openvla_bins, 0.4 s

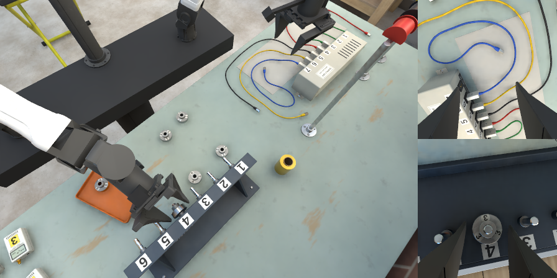R -75 161 515, 70 68 22, 69 -72 2, 56. L 226 -285 660, 3 38 92, -50 -79 35, 75. Camera 638, -2 -40 -92

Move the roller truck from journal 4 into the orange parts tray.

128 128 128 128 128 128 92 128 128 128 128 128 128 255
